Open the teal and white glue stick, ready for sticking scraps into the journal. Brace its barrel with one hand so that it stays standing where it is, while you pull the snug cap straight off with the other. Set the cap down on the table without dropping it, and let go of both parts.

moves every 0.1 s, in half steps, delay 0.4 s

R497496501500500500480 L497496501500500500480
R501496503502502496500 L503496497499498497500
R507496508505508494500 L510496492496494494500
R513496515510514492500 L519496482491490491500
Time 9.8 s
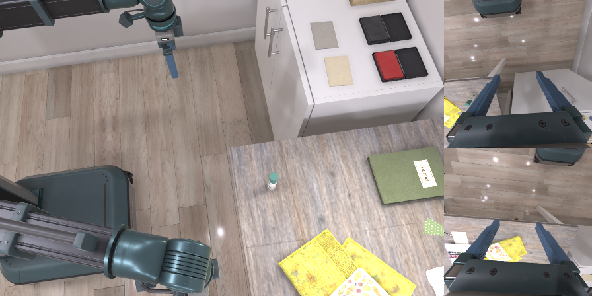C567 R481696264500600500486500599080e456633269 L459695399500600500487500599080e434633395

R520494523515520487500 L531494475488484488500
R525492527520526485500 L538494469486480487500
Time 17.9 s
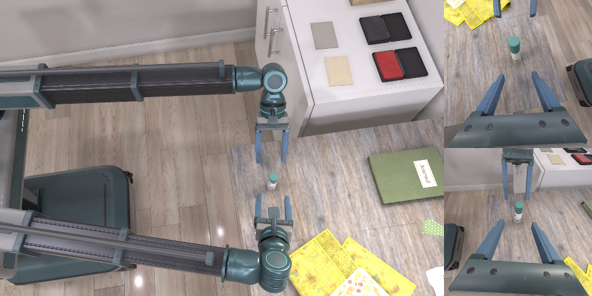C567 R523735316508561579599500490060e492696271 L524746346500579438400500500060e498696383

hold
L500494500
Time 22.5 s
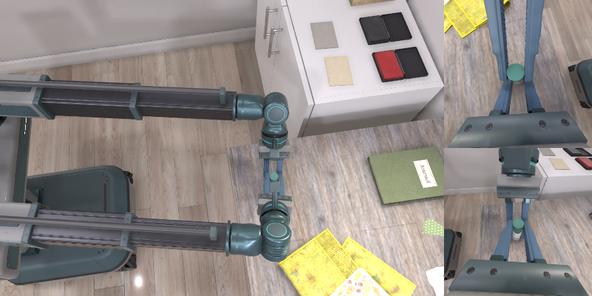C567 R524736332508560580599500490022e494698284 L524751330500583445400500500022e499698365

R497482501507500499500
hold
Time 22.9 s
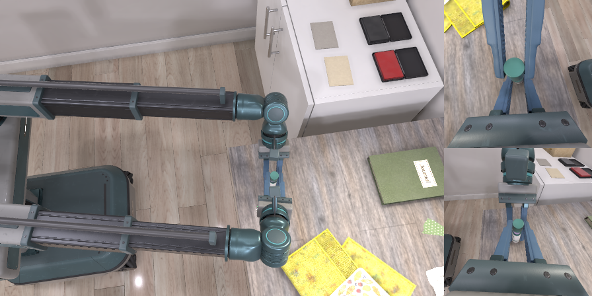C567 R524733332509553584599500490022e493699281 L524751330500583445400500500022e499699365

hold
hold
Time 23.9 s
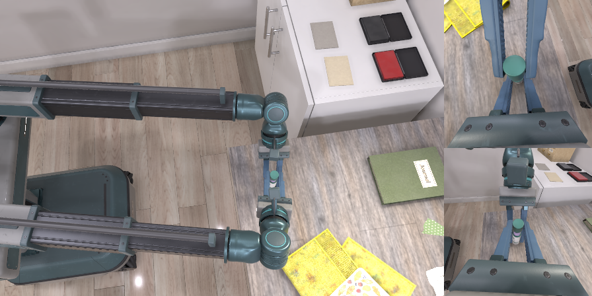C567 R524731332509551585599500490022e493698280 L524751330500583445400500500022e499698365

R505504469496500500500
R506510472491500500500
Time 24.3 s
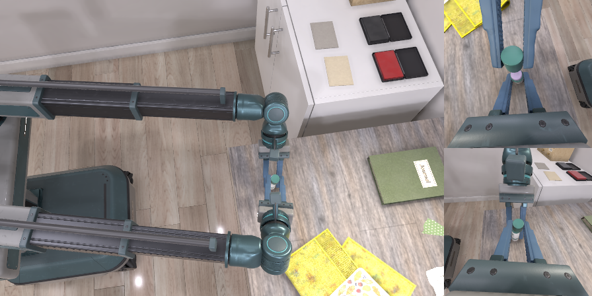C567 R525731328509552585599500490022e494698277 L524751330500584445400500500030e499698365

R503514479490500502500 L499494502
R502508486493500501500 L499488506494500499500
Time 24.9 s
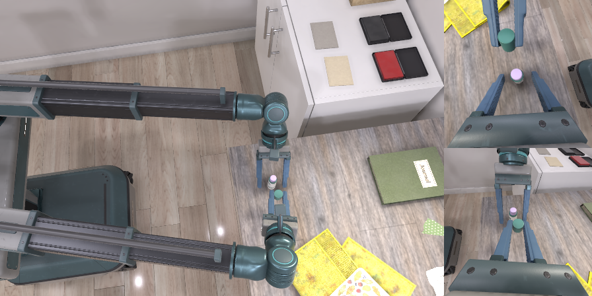C567 R527736319508560580599500490022e496698272 L524751330500583445400500500060e499698366

L498446534467500500500
L498442532468500498500
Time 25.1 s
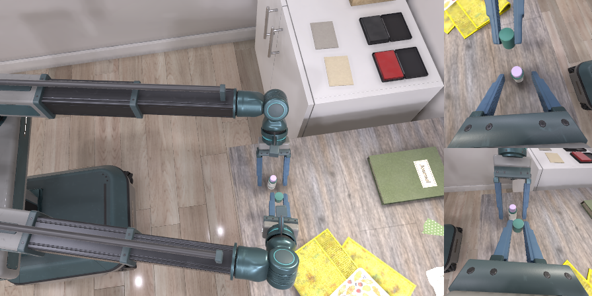C567 R527737318508561579599500490022e496698272 L524750331500581441400500500060e499698369

L498442532470500499500
L499450526476500500500
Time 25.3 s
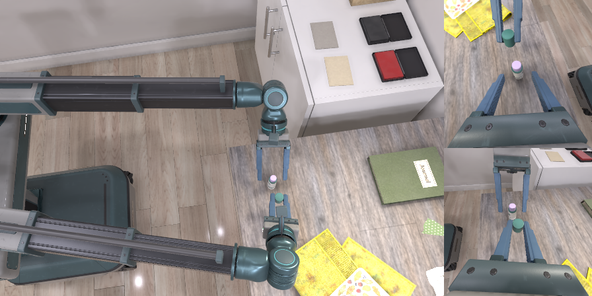C567 R527737318508561579599500490022e497698272 L524746335500574433400500500060e499698376

L499464517485500500500
L498478508491500500500
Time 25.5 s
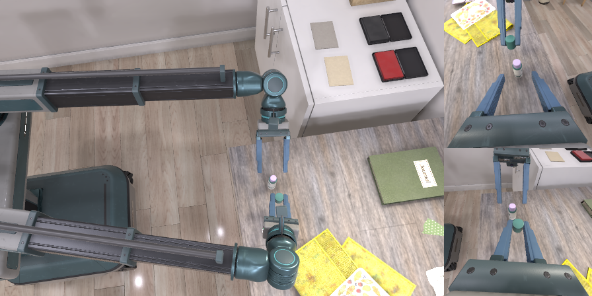C567 R527737318508561579599500490022e497699272 L524740338500566425400500500060e499699384

hold
hold
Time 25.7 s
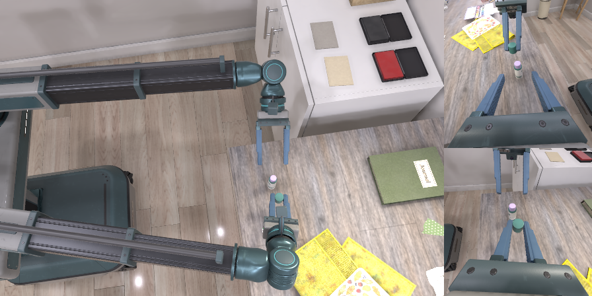C567 R527737318508561579599500490022e497699272 L524734342500556417400500500060e499699391

L497496501
hold
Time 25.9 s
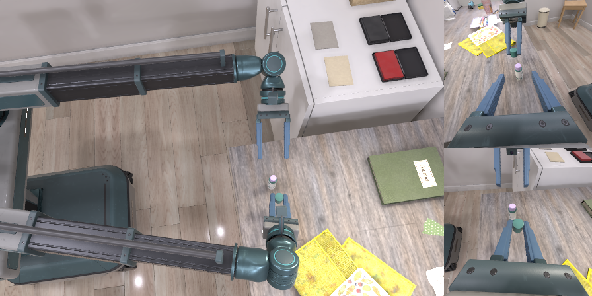C567 R527737318508561579599500490022e497699272 L524731344500551414400500500060e499699395

hold
R497500501 L498500499
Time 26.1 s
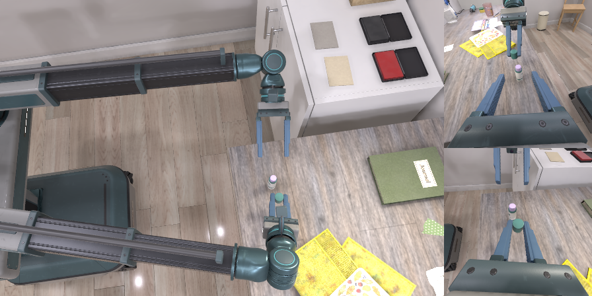C567 R527737318508561579599500490022e497699272 L524730344500550413400500500060e499699395

R497512501e500516500 L498512499e503516499
R498528499e500532500 L500530500e503532499
R498542499e501542503 L499544502e503542499
R500548500e500544504 L497548501e501544498
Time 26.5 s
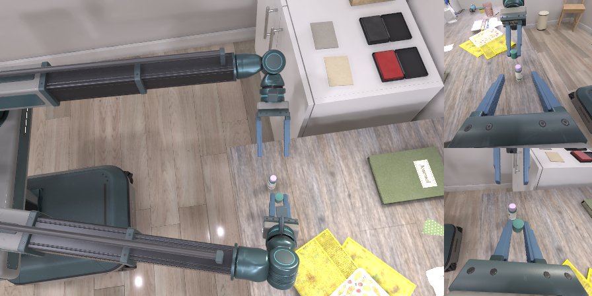C567 R527737318508561579599500490022e497699272 L524730344500550413400500500060e499699396

R499546502e500544504 L498544499e501544498
R497536501e500542500 L498536499e502542501
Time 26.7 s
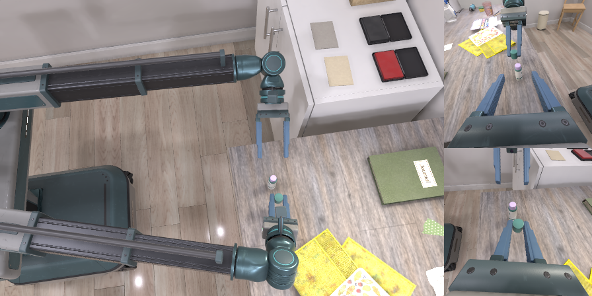C567 R527740318508561579599500490022e497700272 L524733344500550413400500500060e499700395

R498522499e499530497 L497522501e502530501
R498504499
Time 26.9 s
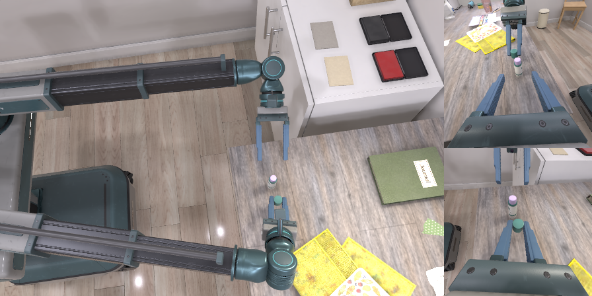C567 R527745318508561578599500490022e497705272 L524738344500550414400500500060e499705395

hold
L500494500
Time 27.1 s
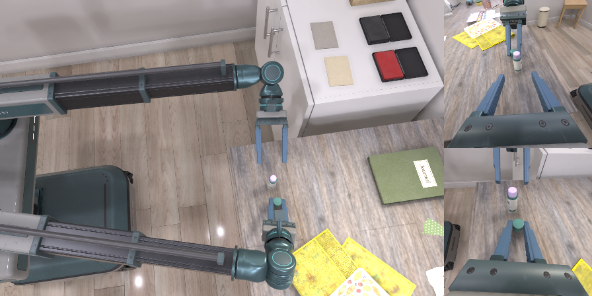C567 R527751318508562578599500490022e497710272 L524743344500550414400500500060e499710395

hold
hold
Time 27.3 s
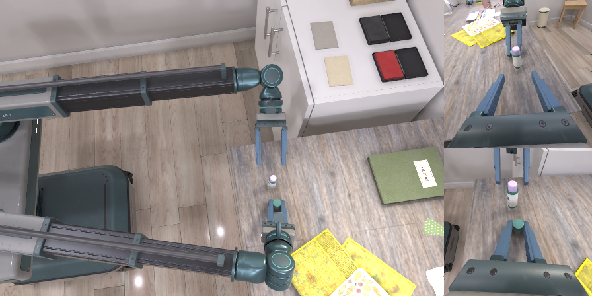C567 R527753318508561579599500490022e497714272 L524746344500550413400500500060e499714395

hold
R497498501 L497498501
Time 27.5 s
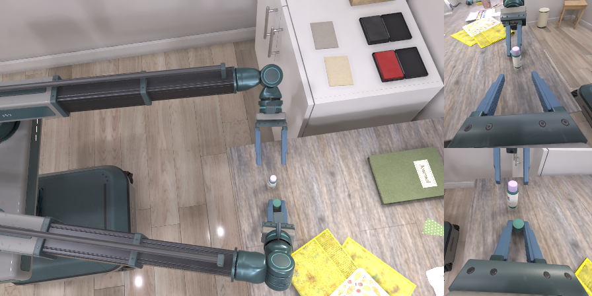C567 R527753318508561579599500490022e497714272 L524746344500550413400500500060e499714395

R498500499 L497500501
R498496499 L500494500
L500494500
hold
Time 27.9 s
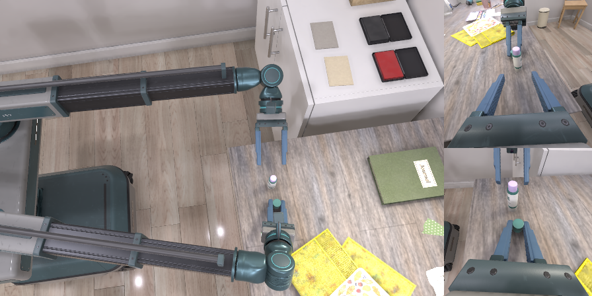C567 R527753318508561579599500490022e497714272 L524746344500550413400500500060e499714395

R499496502
hold
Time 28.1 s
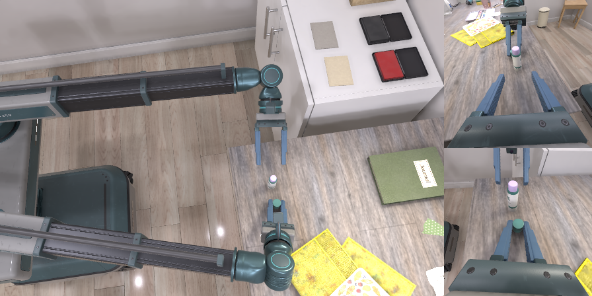C567 R527753318508561579599500490022e497714272 L524746344500550413400500500060e499714395

R499496502500500500529
hold
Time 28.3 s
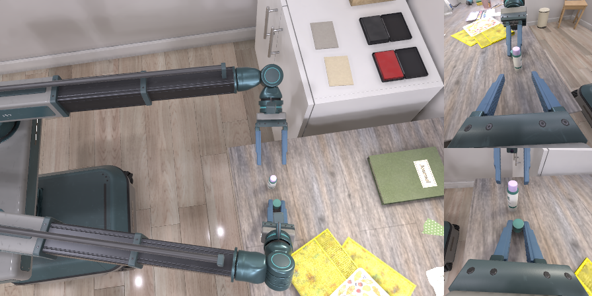C567 R527753318508561579599500490022e497714272 L524746344500550413400500500060e499714395

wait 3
R497494501
hold
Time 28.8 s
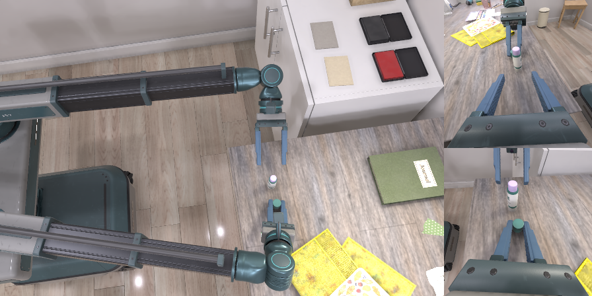C567 R527753318508561579599500490022e497714272 L524746344500550413400500500060e499714395

hold
hold
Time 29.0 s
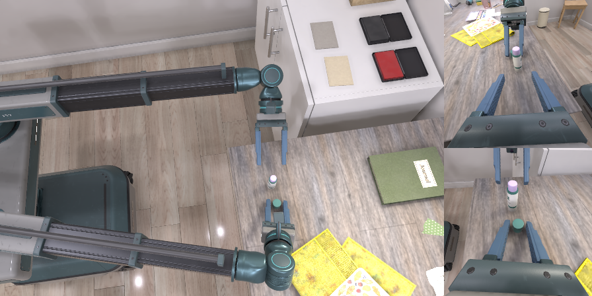C567 R527753318508561579599500490042e497714272 L524746344500550413400500500060e499714395

hold
hold
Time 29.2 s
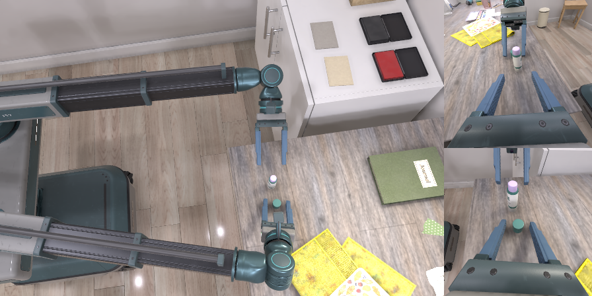C567 R527753318508561579599500490051e497714272 L524746344500550413400500500060e499714395

hold
R498486499e502492501 L497486501e502492501
R498472499e502476501 L497472501e502476501
R498456499e503464499 L499456502e502464501
R499444502e501458498 L500444500e504458502
R499440502e502456496 L498440499e503456503
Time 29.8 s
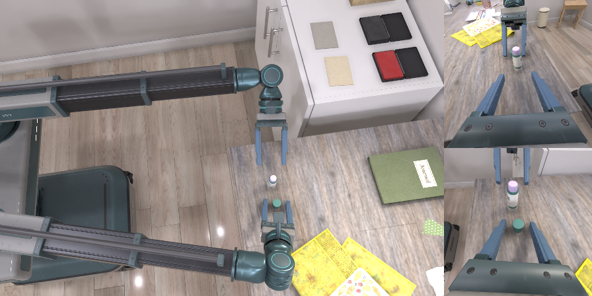C567 R527753318508561579599500490051e497714272 L524746344500550413400500500060e499714395

R498442499e502456496 L497442501e501456503
R498444499e501458498 L497446501e501458503
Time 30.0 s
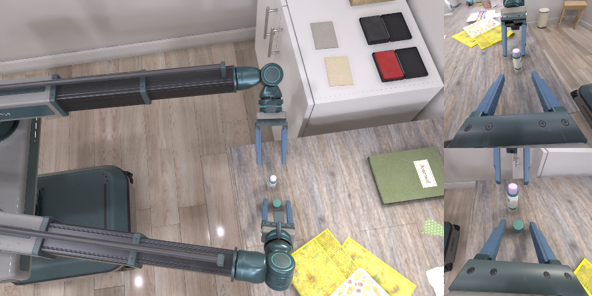C567 R527750318508561579599500490051e496712272 L524743344500550413400500500060e499712395

R497446501e502458501 L498446499e502458501
R499448502e502458501 L498448499e503458499
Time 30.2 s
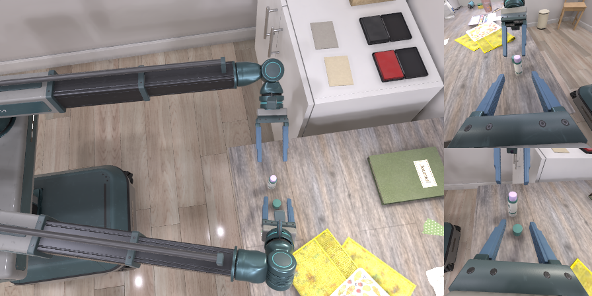C567 R527745318508560579599500490051e497707272 L524738344500549413400500500060e499707396

R499452502e503458503 L500452500e503458499
R497462501e502460505 L499462502e503460497
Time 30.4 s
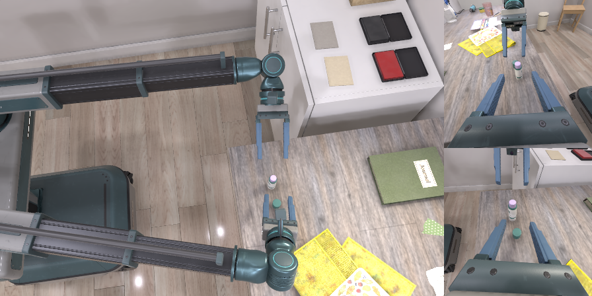C567 R527740318508560580599500490051e497702271 L524732344500548412400500500060e499702396

R498478499e501478503 L497478501e501478498
hold
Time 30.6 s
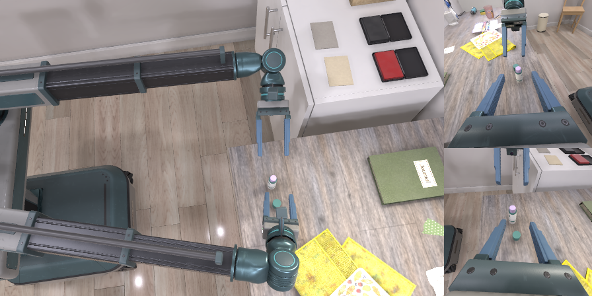C567 R527734318508560580599500490051e496697271 L524727344500548412400500500060e499697396

hold
R497496501
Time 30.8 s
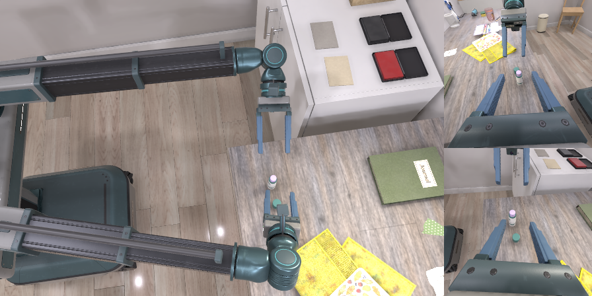C567 R527730318508560580599500490051e497692271 L524723344500549413400500500060e499692396

hold
hold
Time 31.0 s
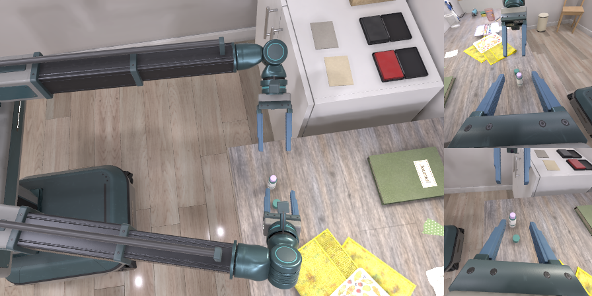C567 R527727318508561579599500490051e497689272 L524720344500550413400500500060e499689396

hold
hold
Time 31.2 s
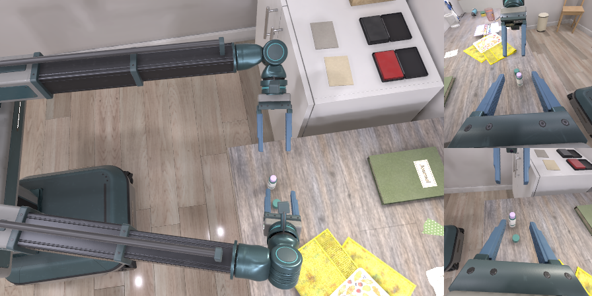C567 R527728318508561579599500490051e497689272 L524721344500550413400500500060e499689395

hold
hold
